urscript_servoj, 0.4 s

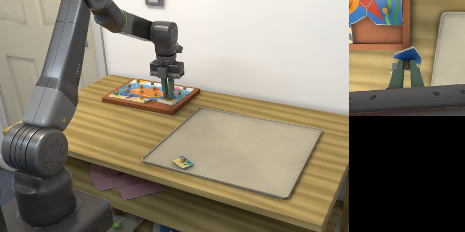R joints -5 46 68 0 66 -3, 647 -12 88, 0 1 -100, 13 -99 -1, 11. Torso joints 408. Base. Camera -525 -791 683, 76 49 -44, 52 -85 -5
servoj([-0.0882, 0.7999, 1.1881, 0.0084, 1.1515, -0.0500])
rq_move(229)
set_torso([0.408])
set_base([0.000, 0.000, 0.0000])

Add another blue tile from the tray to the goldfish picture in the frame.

servoj([-0.2066, 0.8944, 1.0334, 0.0102, 1.2052, 0.0192])
rq_move(238)
set_base([0.000, 0.000, -0.0001])
